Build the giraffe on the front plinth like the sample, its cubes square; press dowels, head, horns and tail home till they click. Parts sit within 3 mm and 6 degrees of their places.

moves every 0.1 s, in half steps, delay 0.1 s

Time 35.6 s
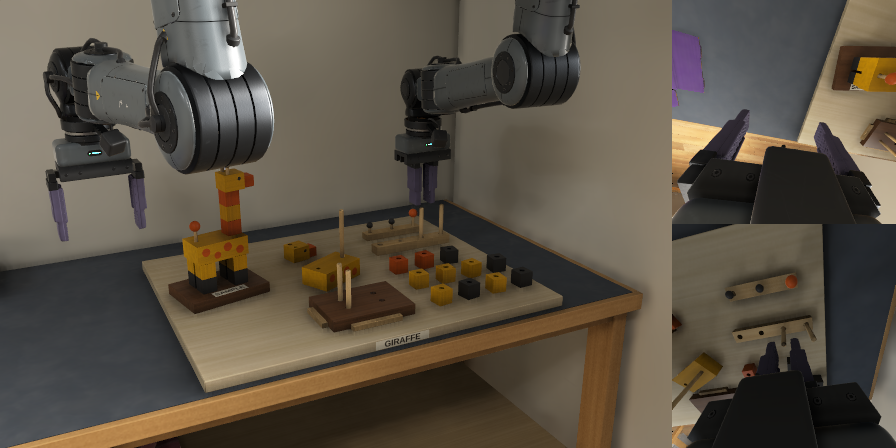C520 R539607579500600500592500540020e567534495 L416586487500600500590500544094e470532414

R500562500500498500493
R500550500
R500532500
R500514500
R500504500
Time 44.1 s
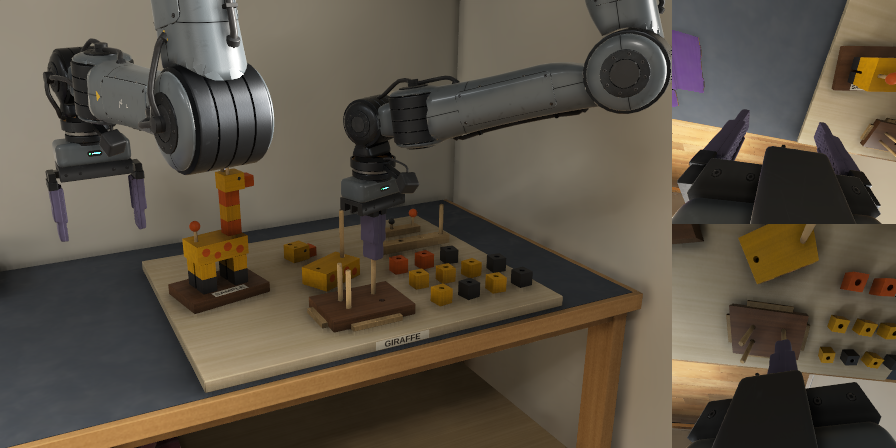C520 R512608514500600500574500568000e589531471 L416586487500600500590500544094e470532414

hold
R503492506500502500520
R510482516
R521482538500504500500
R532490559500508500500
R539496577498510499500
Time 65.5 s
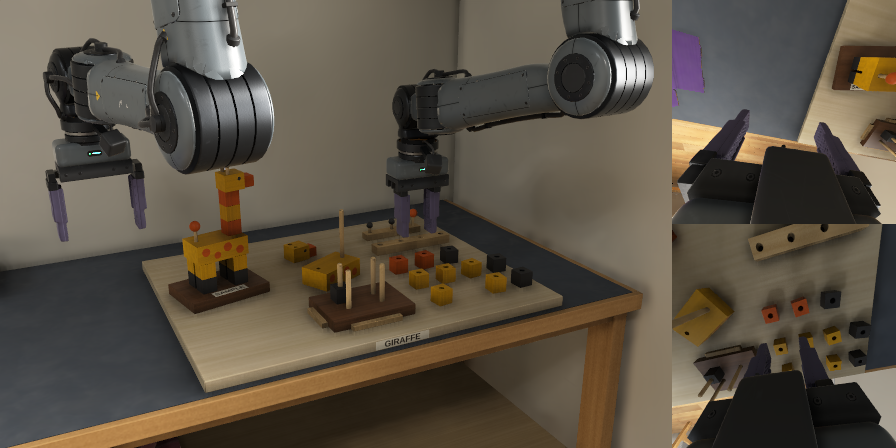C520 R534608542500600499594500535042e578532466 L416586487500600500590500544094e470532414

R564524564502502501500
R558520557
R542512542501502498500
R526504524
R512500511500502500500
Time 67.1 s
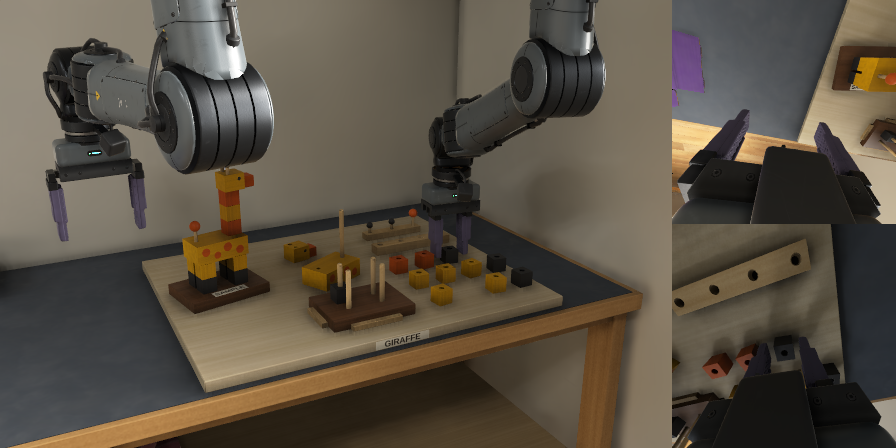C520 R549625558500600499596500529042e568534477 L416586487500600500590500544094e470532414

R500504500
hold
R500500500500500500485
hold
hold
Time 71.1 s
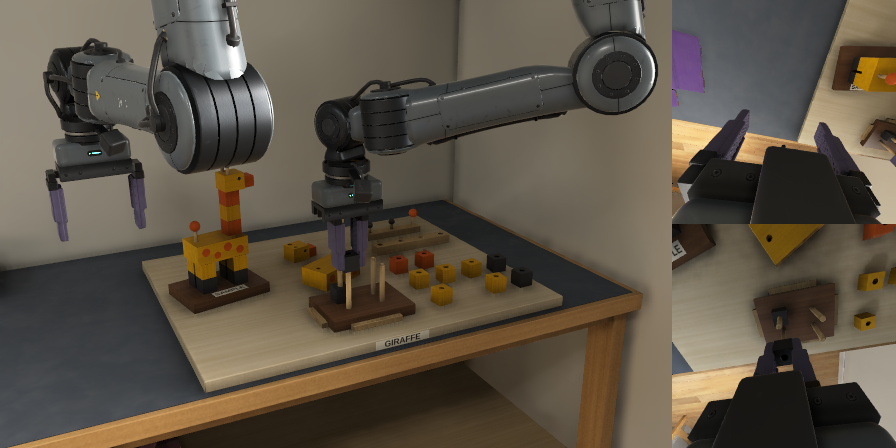C520 R502607501500600500591500541024e585532475 L416586487500600500590500544094e470532414

R499552502
R500560500
R500560500
R500540500
R500518500
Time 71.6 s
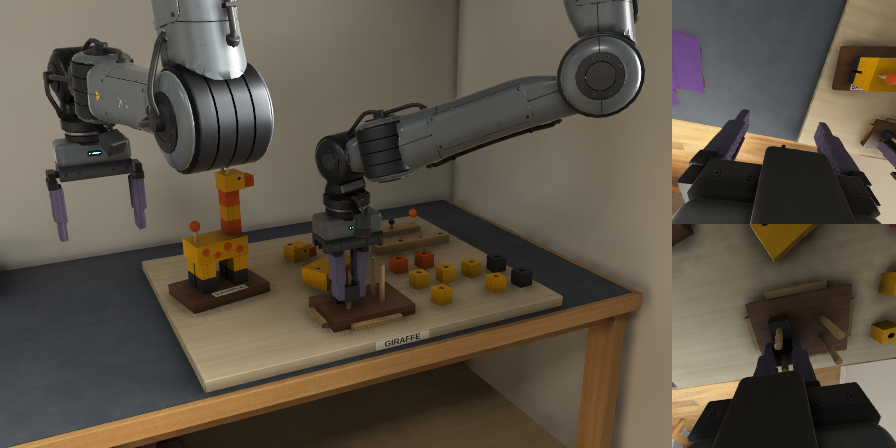C520 R502620501500600500591500541024e579533470 L416586487500600500590500544094e470532414

R501506503
hold
hold
R499502502500500500510
hold
hold
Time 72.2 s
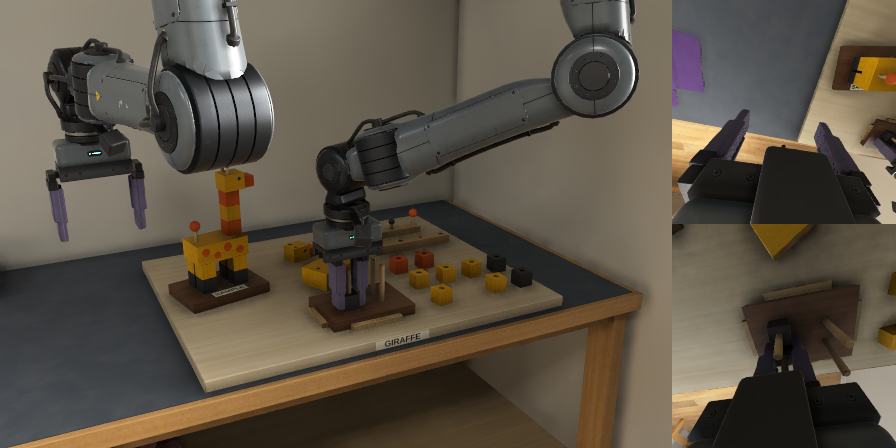C520 R502622501500600500591500541024e578533469 L416586487500600500590500544094e470532414

hold
R500500500
hold
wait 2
R500478500
R502454501500500500508
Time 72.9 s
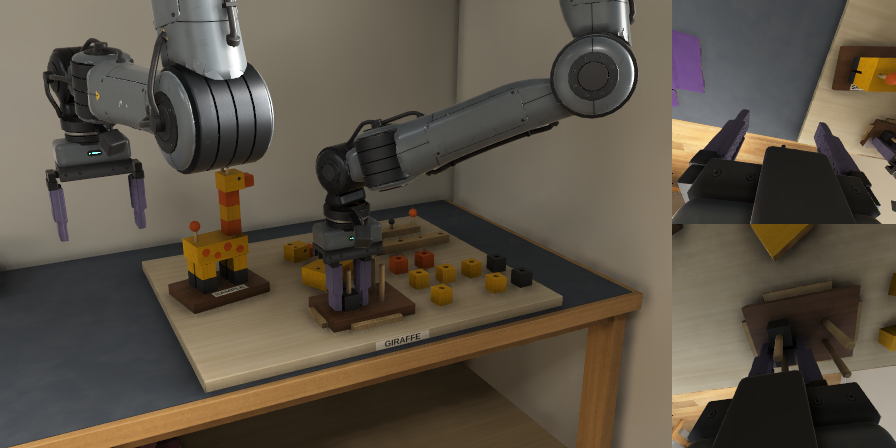C520 R502623502500600500591500541034e578533469 L416586487500600500590500544094e470532414

R504428502
R507414504
R526422511
R549440519
R576466528500498500500
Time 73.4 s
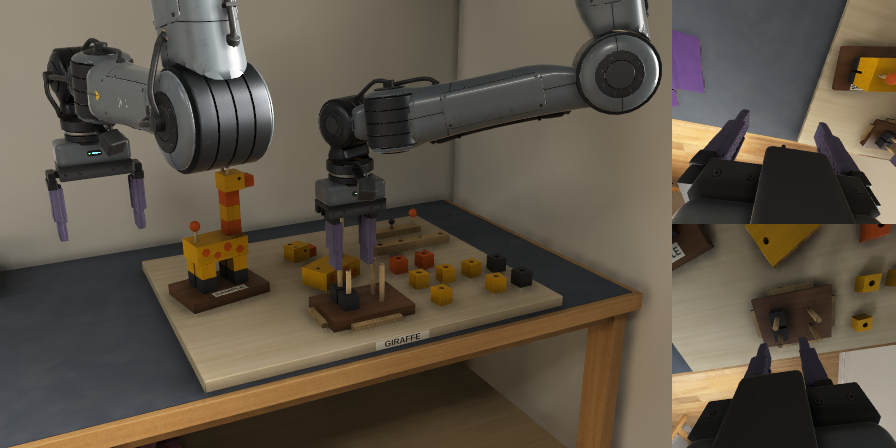C520 R505604503500600500591500541042e587532475 L416585487500600500590500544094e470532414

R593488537
R601506539
R600518538500498500500
R600524538
R600528538501498498500
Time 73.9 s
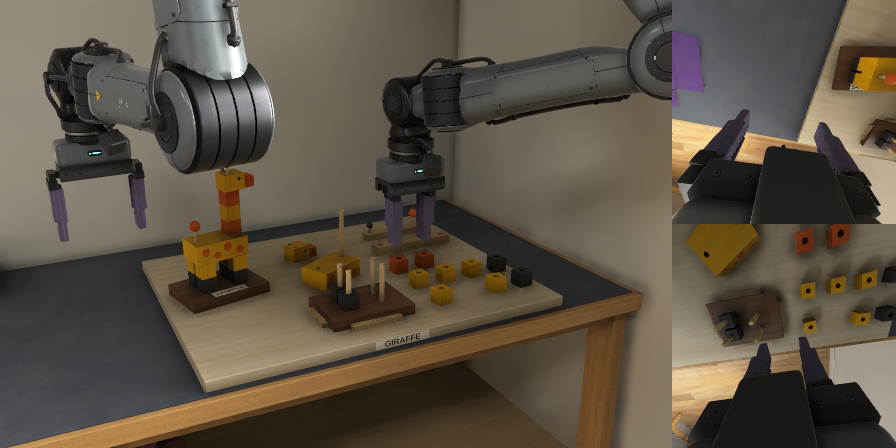C520 R529601512499600500590501543042e598525459 L416586487500600500590500544094e470532414

R601530541
R599532540501498498500
R600532538
R599530540501498498500
R594526535
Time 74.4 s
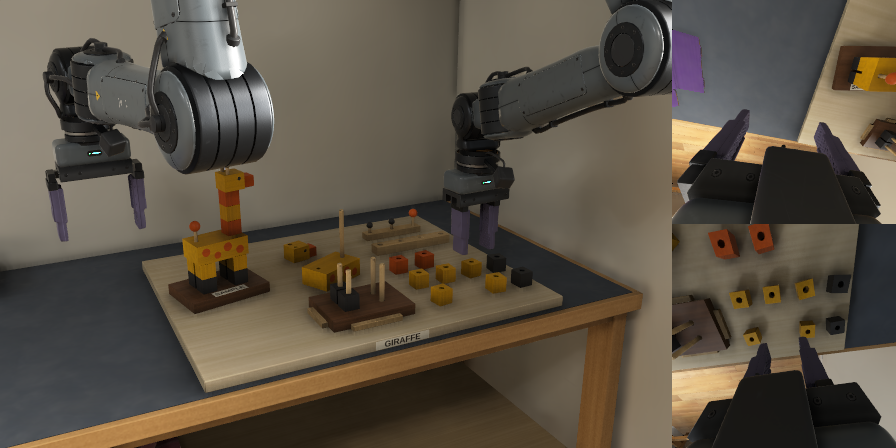C520 R556609523500600500590500544042e583522442 L416586487500600500590500544094e470532414

R585520531500498500500
R562510523e480512521
R537504515
R520502506
R505500503
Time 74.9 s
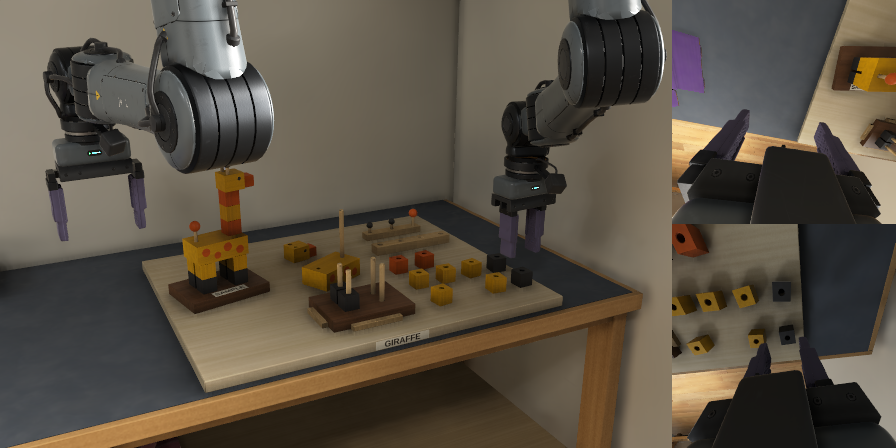C520 R576614530500600500589500546042e573525447 L416586487500600500590500544094e470532414

hold
hold
hold
R500516500
R499532502500502500500
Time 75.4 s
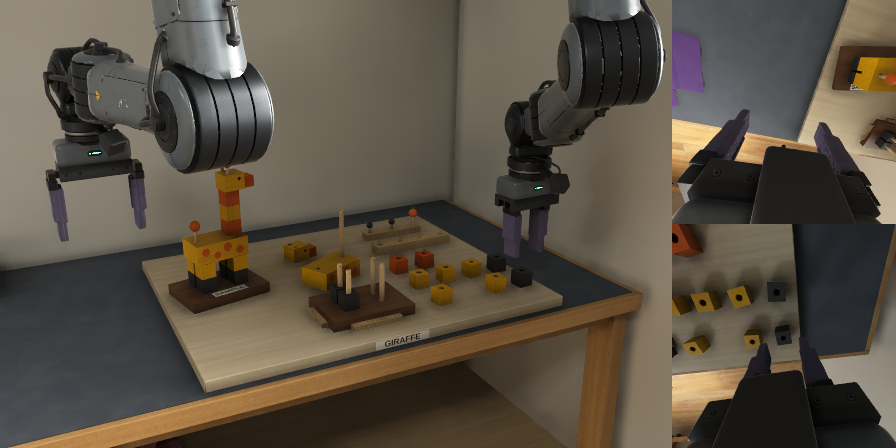C520 R576614530500600500589500546042e573525447 L416586487500600500590500544094e470532414

R499546502
R500552500500502500488
R503544499
R500528500
hold
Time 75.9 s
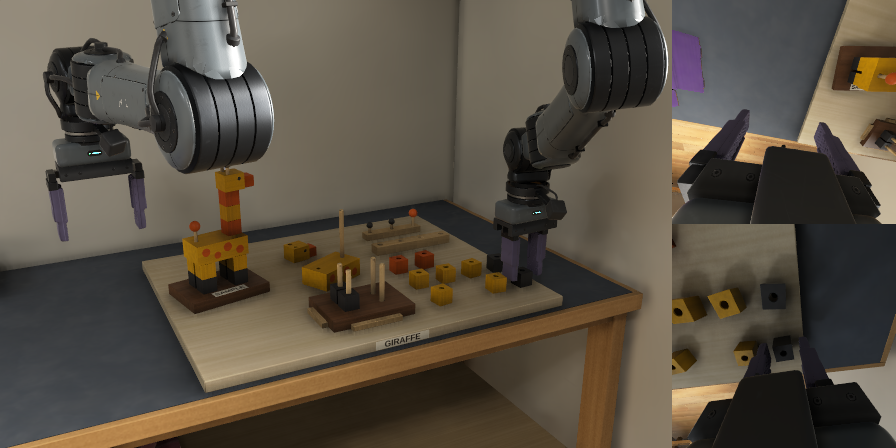C520 R576625530500600499590500544042e576527451 L416586487500600500590500544094e470532414

R500502500
R500500500500500500485
hold
hold
hold
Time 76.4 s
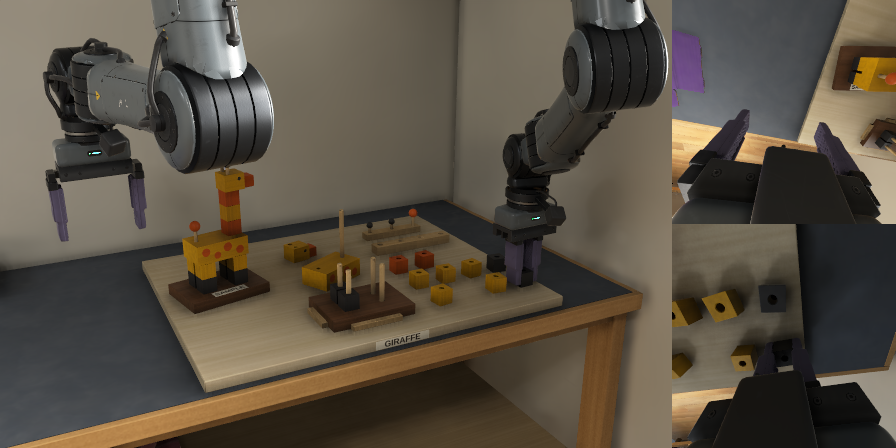C520 R576627531500600500590500544024e577528452 L416586487500600500590500544094e470532414

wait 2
R500482500
R498464499
R490456497
R478456495
R453456491
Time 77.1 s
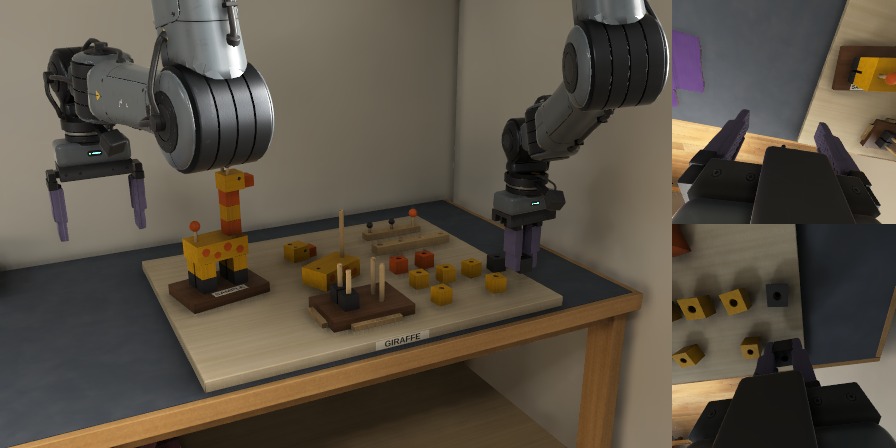C520 R575619530500600500590500544024e576526449 L416586487500600500590500544094e470532414

R430456487
R416460484500502500500
R408466482
R404472482
R404474482500502500500
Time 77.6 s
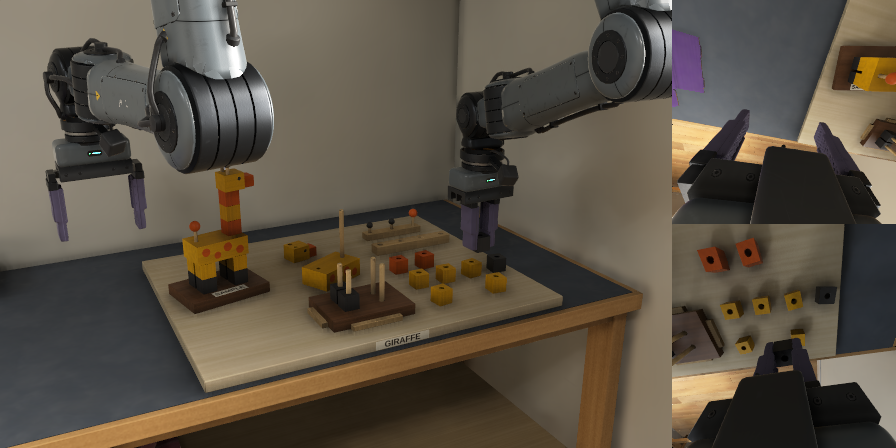C520 R557609527500600500590500543024e583524445 L416586487500600500590500544094e470532414

R402478481
R400482480
R401486478499502502500
R403488479
R408490482
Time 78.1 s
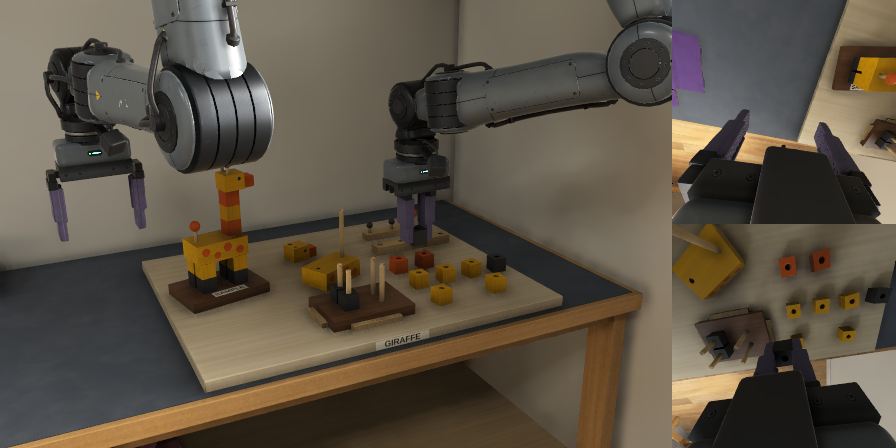C520 R530603521501600500591499542024e593527460 L416586487500600500590500544094e470532414

R421492484
R443496489
R465498493
R484500496
hold
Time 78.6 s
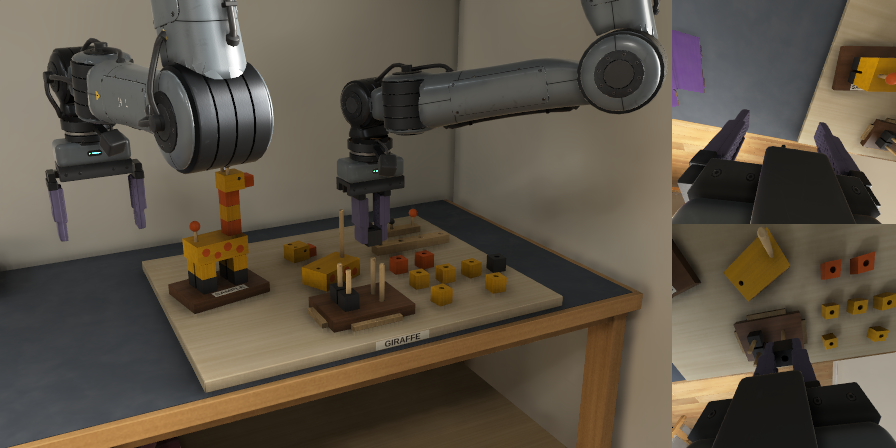C520 R511602517500600500591500541024e588531472 L416586487500600500590500544094e470532414

hold
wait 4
R502506492
R506512485
R506518485
R504522493
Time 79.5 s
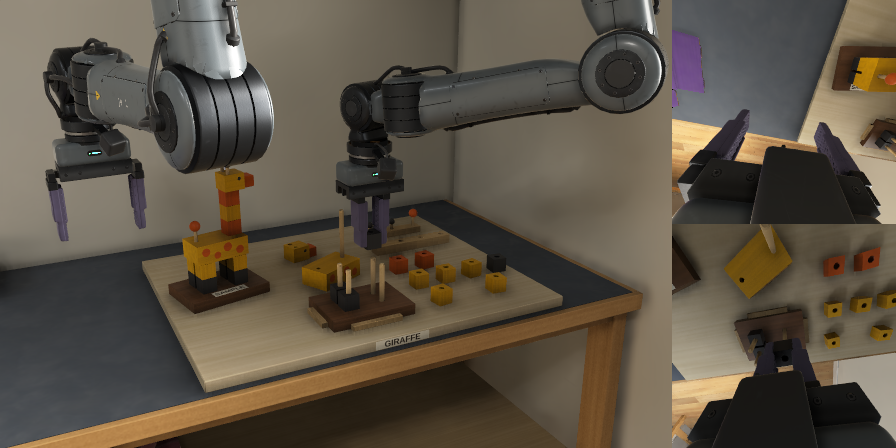C520 R512603516500600500591500542024e588531472 L416586487500600500590500544094e470532414

R501520498
R501520498
R500534500
R500552500
R500560500
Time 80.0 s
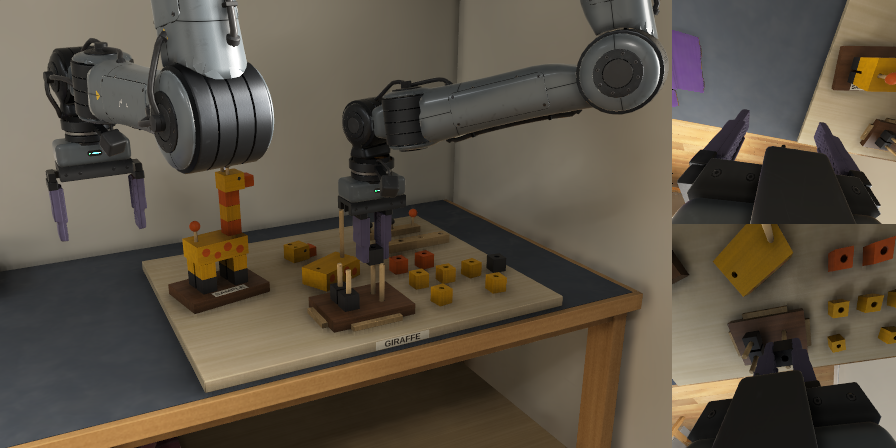C520 R512610515500600500591500542024e586531470 L416586487500600500590500544094e470532414

R500560500
R500540500
R498518499
hold
R500502500
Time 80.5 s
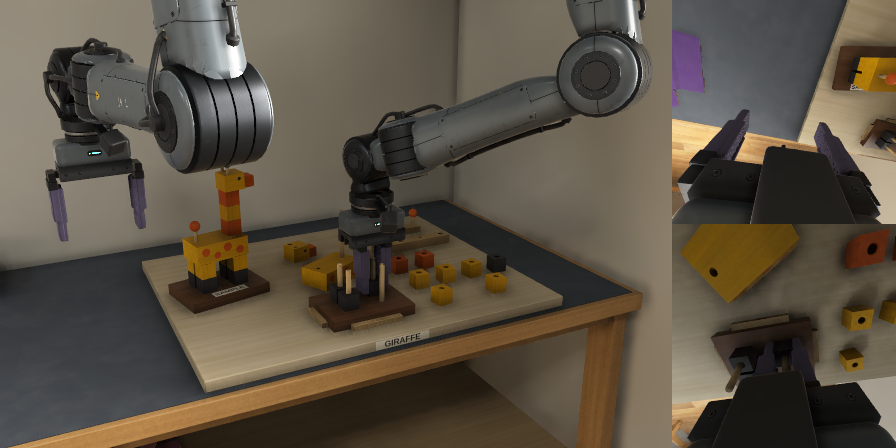C520 R512622515500600500591500542024e581532468 L416586487500600500590500544094e470532414

hold
hold
R500502500500500500510
hold
hold
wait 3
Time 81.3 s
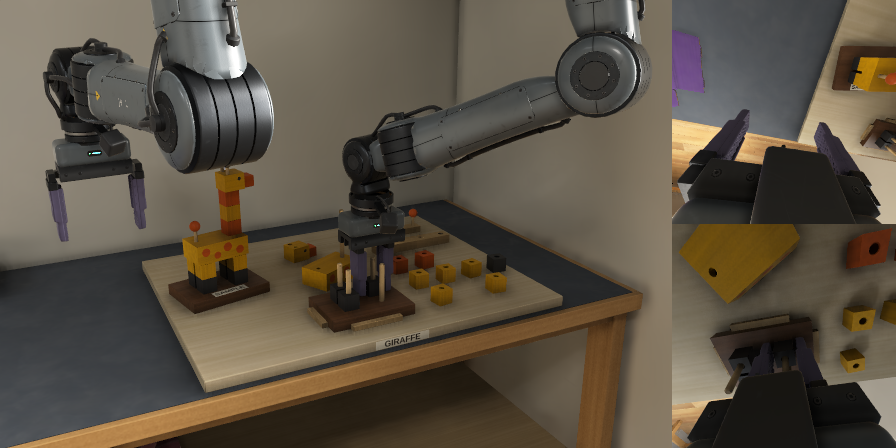C520 R512622515500600500591500542034e580532468 L416586487500600500590500544094e470532414

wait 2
R502478501
R502454501500500500508
R502430501
R505414503500502500500
R522420514500504500500
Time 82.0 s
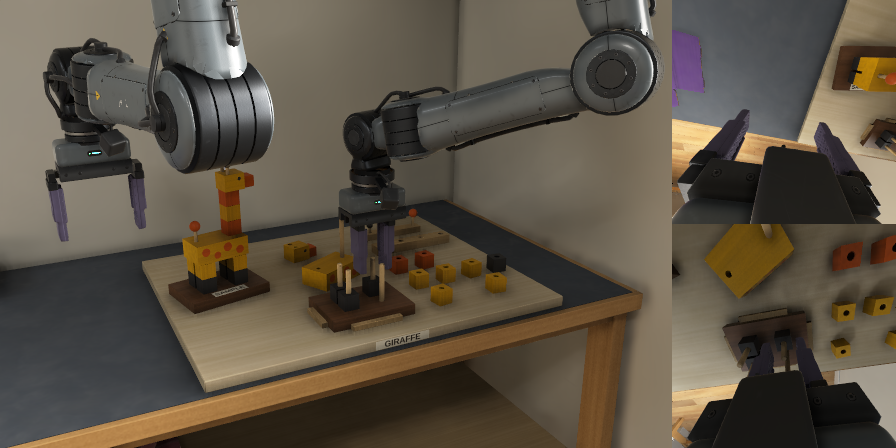C520 R512611515500600500591500541034e585531469 L416586487500600500590500544094e470532414

R541438526500504500500
R564468537500504500500
R583492548500506500500
R592512552500506500500
R592524552501506498500
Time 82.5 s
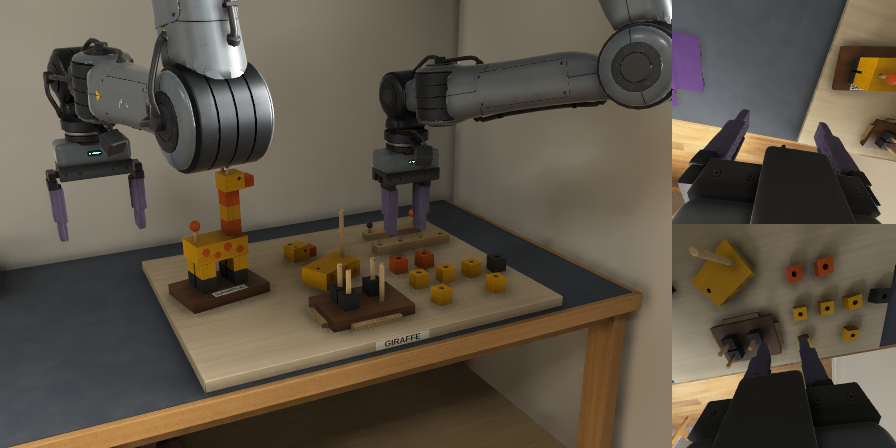C520 R528600524499600500593501537042e591529463 L416586487500600500590500544094e470532414

R591532551501506498500
R590534553501506498500
R591536551500506500500
R589536550500506500500
R583532548501506498500
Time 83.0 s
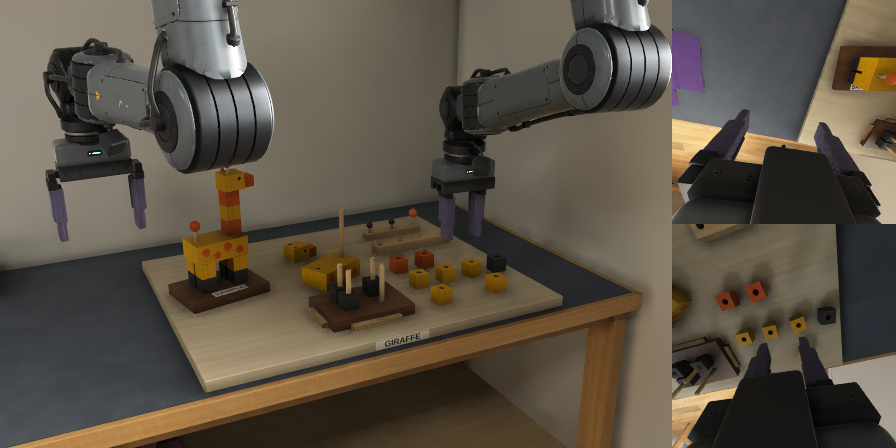C520 R553609538499600500595501532042e578528454 L416586487500600500590500544094e470532414

R576524544501506498500
R557514534
R535506520
R518502509
R505500503
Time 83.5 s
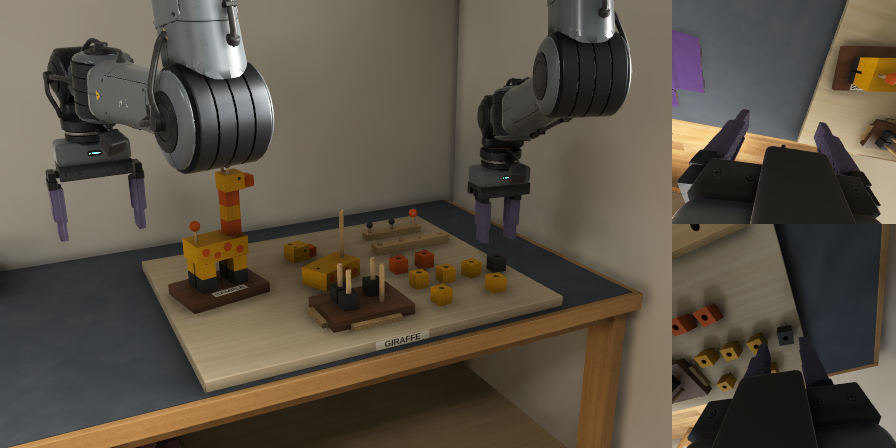C520 R569614547500600500596500529042e571531461 L416586487500600500590500544094e470532414

hold
hold
hold
R501516498
R499532497500502500500
R499546497
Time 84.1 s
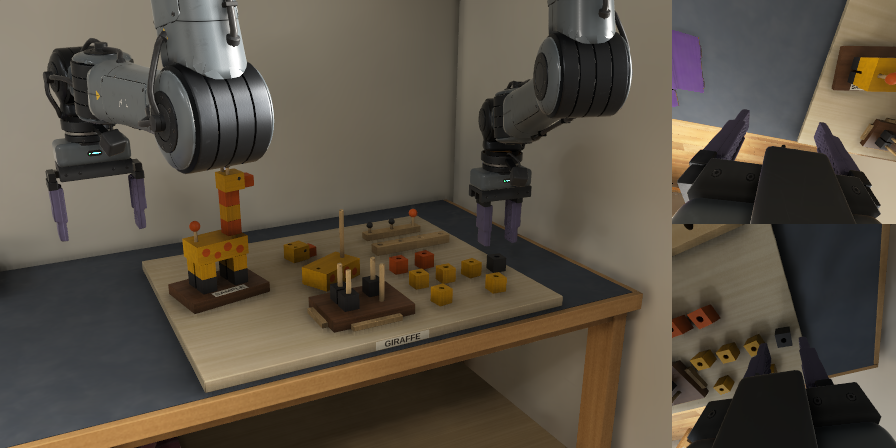C520 R569616547500600500596500529042e571531461 L416586487500600500590500544094e470532414

R500552500500500500488
R500542500
R500528500
R500514500
hold
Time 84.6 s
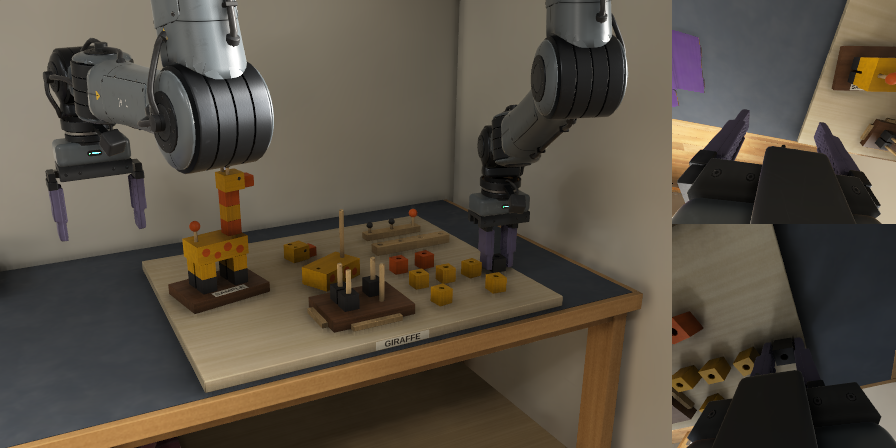C520 R569627547500600500596500528030e571532465 L416586487500600500590500544094e470532414

hold
R500498500500500500485
hold
hold
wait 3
R500480500
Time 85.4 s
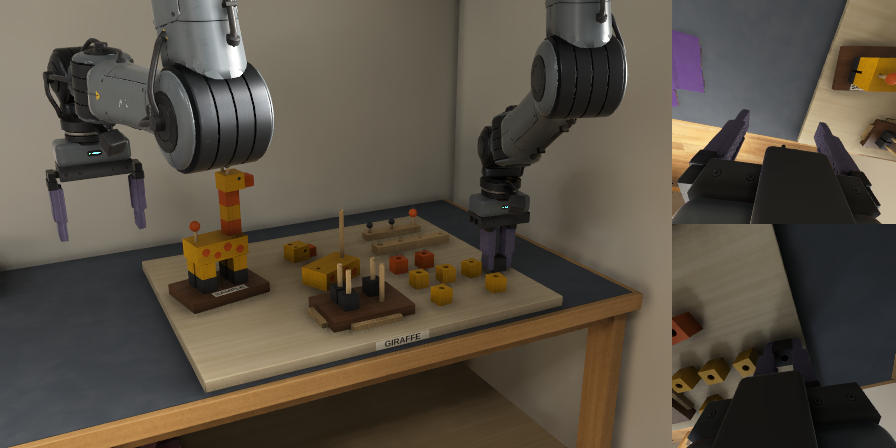C520 R569627547500600500596500528024e571532465 L416586487500600500590500544094e470532414

R496458498
R487450491
R470452480500498500500
R446454465500496500500
R428454452500496500500
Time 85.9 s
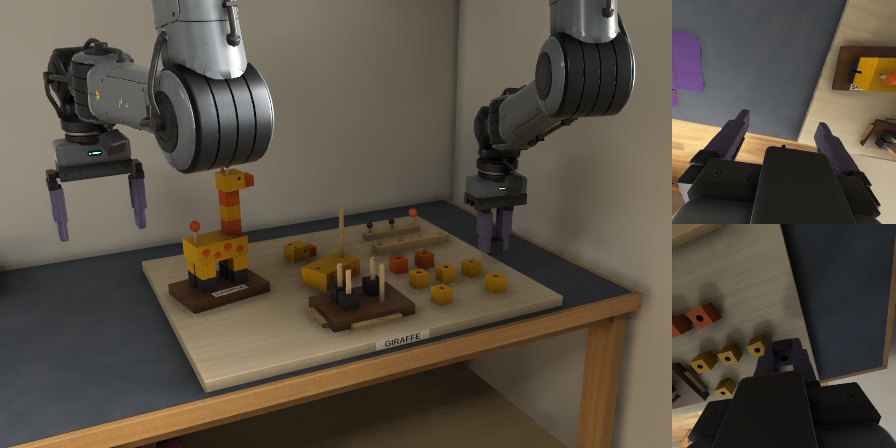C520 R566617545500600500596500529024e572531460 L416586487500600500590500544094e470532414

R417458443500494500500
R411466441500492500500
R409472442499492502500
R407476441499492502500
R403480439499492502500
